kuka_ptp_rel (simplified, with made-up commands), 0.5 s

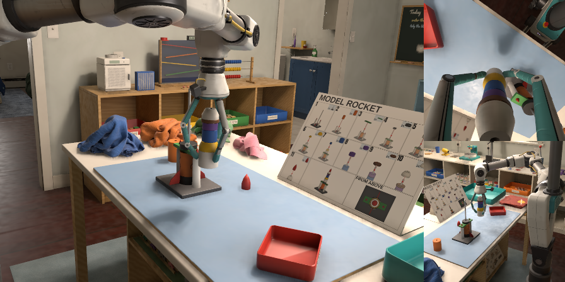R joints 113 56 -117 94 -80 79 125, 537 -286 148, -1 0 -100, 0 100 0, 44, tips 0 -28 199, 25 14 199, -25 15 199. Torso joints 318. Camera -2 -1074 456, 55 79 -27, 83 -56 4

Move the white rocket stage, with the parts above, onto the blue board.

PTP_REL {A1 -5.74, A2 -1.14, A3 -2.58, A4 -1.53, A5 -2.90, A6 -7.43, A7 7.06}
GRIP(29.2)
SET_index({index_x 1.3, index_y -1.3, index_z 0.1})
